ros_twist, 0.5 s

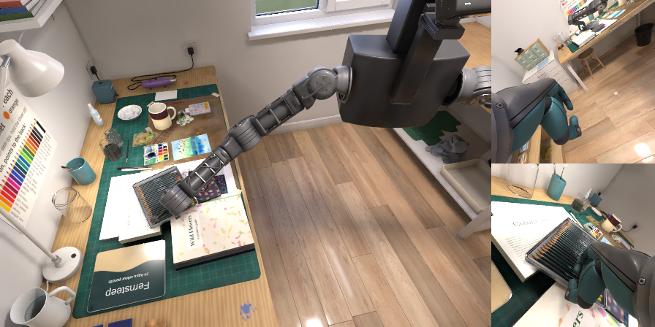R 383 -757 802, -1 1 -100, -78 -63 0, 6, tips 18 32 106, 18 62 107, 6 44 74, -10 40 66. L 402 403 985, -1 0 -100, -35 94 0, 6, tips 18 -32 107, 18 -63 108, 6 -44 74, -10 -40 66. Base. Camera 889 -385 1678, -66 -11 -75, -12 99 -5

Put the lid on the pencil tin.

right_twist: {linear: {x: 0.022, y: 0.065, z: 0.081}, angular: {x: -0.01, y: 0.00, z: 0.47}}
right_gripper: {position: 0.006}
right_thumb: {thumb_x: 0.000, thumb_y: 0.000, thumb_z: 0.000}
right_index: {index_x: 0.000, index_y: 0.000, index_z: 0.000}
right_middle: {middle_x: 0.000, middle_y: 0.000, middle_z: 0.000}
right_ring: {ring_x: 0.000, ring_y: 0.000, ring_z: 0.000}
left_twist: {linear: {x: 0.000, y: 0.000, z: 0.000}, angular: {x: 0.00, y: 0.00, z: 0.00}}
left_gripper: {position: 0.006}
left_thumb: {thumb_x: 0.000, thumb_y: 0.000, thumb_z: 0.000}
left_index: {index_x: 0.000, index_y: 0.000, index_z: 0.000}
left_middle: {middle_x: 0.000, middle_y: 0.000, middle_z: 0.000}
left_ring: {ring_x: 0.000, ring_y: 0.000, ring_z: 0.000}
cmd_vel: {linear: {x: 0.000, y: 0.000}, angular: {z: 0.000}}
